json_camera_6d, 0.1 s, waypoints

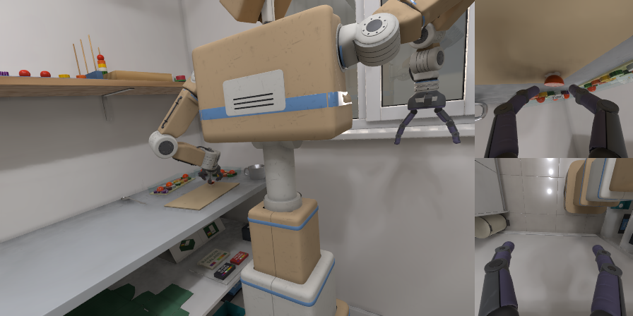R 585 -57 782, 11 98 18, -81 -1 59, 126, tips 0 -74 146, 0 74 147. L -139 110 1336, -9 51 86, -100 -5 -8, 48, tips 0 32 146, 0 -32 147. Base. Camera 381, -12 -98 -18
{"right": {"position": [0.585, -0.057, 0.782], "rotation": [-0.575, 0.213, -0.790, -0.810, -0.014, 0.586], "gripper": 0.126, "thumb": [0.000, -0.074, 0.146], "index": [0.000, 0.074, 0.147]}, "left": {"position": [-0.139, 0.110, 1.336], "rotation": [0.001, 0.859, -0.511, -0.996, -0.047, -0.082], "gripper": 0.048, "thumb": [0.000, 0.032, 0.146], "index": [0.000, -0.032, 0.147]}, "base": [0.000, 0.000, 0.000]}

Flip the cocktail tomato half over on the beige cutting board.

{"right": {"position": [0.585, -0.057, 0.782], "rotation": [-0.575, 0.214, -0.790, -0.810, -0.014, 0.586], "gripper": 0.126, "thumb": [0.000, -0.074, 0.146], "index": [0.000, 0.074, 0.147]}, "left": {"position": [-0.141, 0.114, 1.344], "rotation": [0.008, 0.857, -0.515, -0.996, -0.041, -0.084], "gripper": 0.047, "thumb": [0.000, 0.033, 0.146], "index": [0.000, -0.032, 0.146]}, "base": [-0.001, 0.000, 0.000]}
